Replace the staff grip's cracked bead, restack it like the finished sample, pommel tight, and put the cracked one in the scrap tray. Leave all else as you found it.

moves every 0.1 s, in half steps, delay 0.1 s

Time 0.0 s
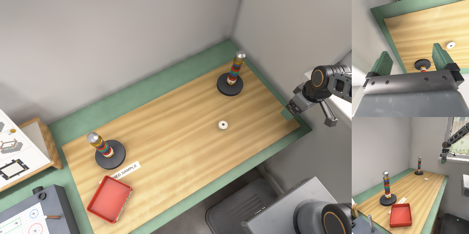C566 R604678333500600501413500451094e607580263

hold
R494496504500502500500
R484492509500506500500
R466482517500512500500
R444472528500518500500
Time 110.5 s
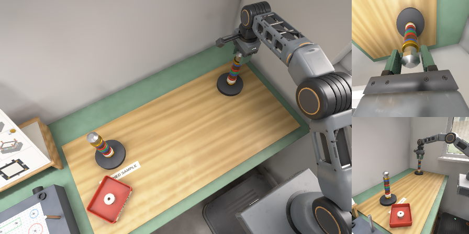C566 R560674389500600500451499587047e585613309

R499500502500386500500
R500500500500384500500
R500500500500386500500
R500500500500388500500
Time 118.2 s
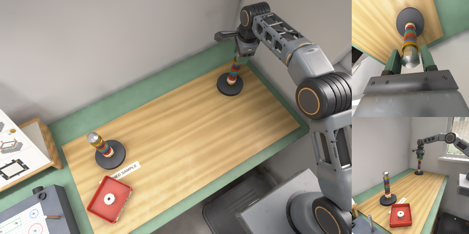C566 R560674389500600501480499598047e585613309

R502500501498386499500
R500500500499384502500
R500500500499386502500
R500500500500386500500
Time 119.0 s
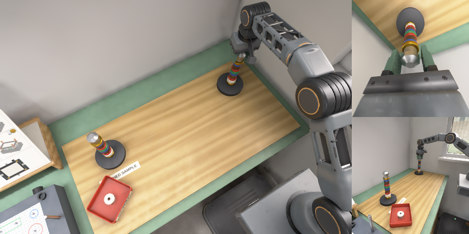C566 R560674389500600501405500470047e585613309

R500500500500386500500
R500500500500384500500
R500500500500386500500
R500500500500388500500
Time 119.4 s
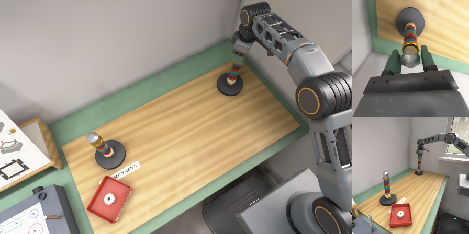C566 R560674389500600501459500409047e585613309

R500500500500386500500
R500500500500386500500
R500500500500386500500
R500500500500384500500
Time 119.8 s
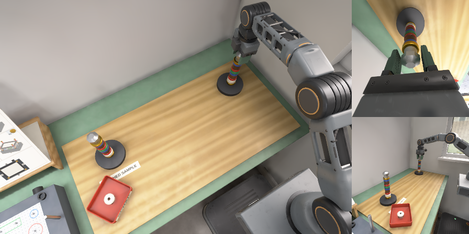C566 R560674389500600501530501404047e585613309

R500500500500386500500
R500500500500386500500
R500500500500388500500
R500500500500406500500
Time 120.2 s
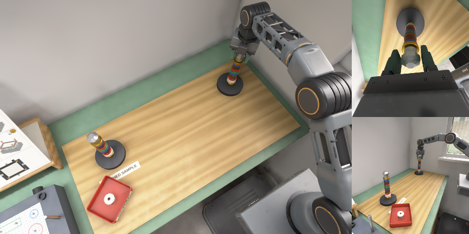C566 R560674389500600501595500468047e585613309

R500500500500430500500
R500500500500460500500
hold
hold
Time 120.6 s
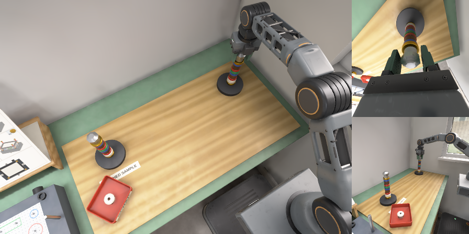C566 R560674389500600501599500511047e585613309

R500500500500502500488
hold
hold
hold
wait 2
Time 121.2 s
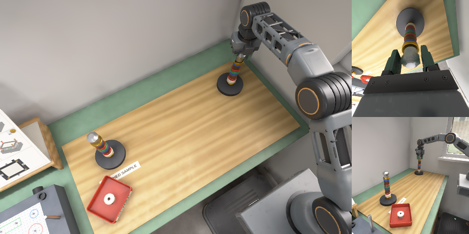C566 R560674389500600501599500511047e585613309

hold
hold
R500500500500504500500
R500500500500526500500
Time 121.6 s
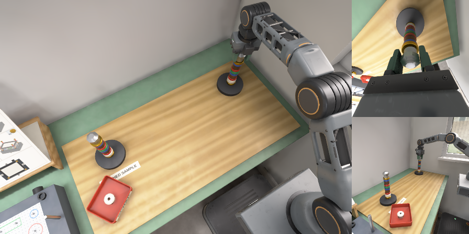C566 R560674389500600501599500511039e585613309

R500500500500552500493
R500500500500582500504
R500500500500602500500
R500500500500612500500
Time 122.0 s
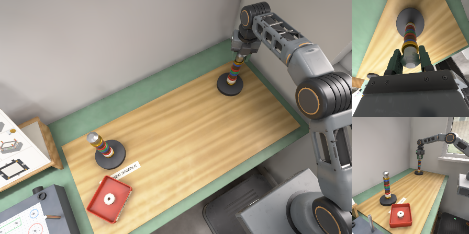C566 R560674389500600501599500484039e585613309

R500500500500614500500
R500500500500614500500
R500500500500614500500
R500500500500614500500
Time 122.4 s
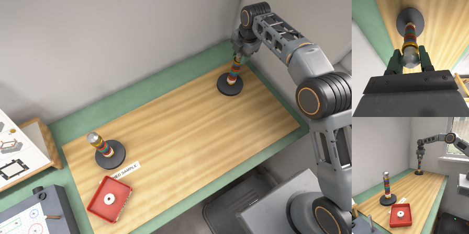C566 R560674389500600500547501412039e585613309

R500500500500614500500
R500500500500614500500
R499500502500612500500
R499500502500614500500
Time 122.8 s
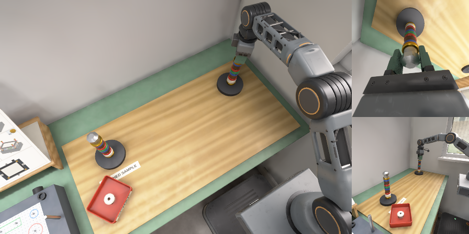C566 R560674389499600500466500406039e585613309

R499500502501616498500
R499500502501614498500
R499500502500614500500
R499500502500614500500
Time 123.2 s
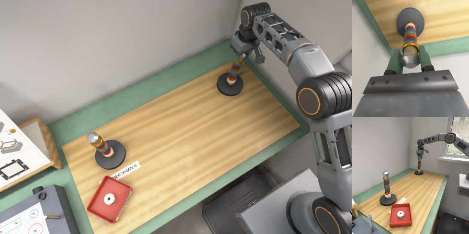C566 R560674389499600501412500453039e585613309

R499500502500614500500
R499500502500614500500
R499500502500614500500
R499500502498612499500
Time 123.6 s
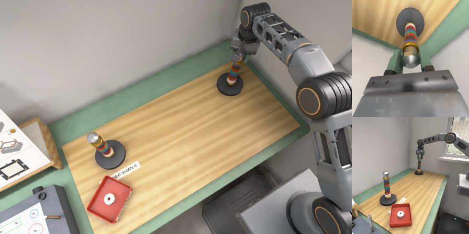C566 R560674389499600501410499544039e585613309

R502500501498614499500
R502500501500614500500
R502500501498614499500
R502500501498614499500
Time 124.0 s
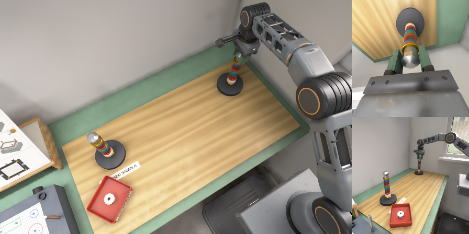C566 R560674389499600501472499596039e585612309

R500500500500614500500
R500500500500614500500
R500500500500612500500
R500500500500594500500
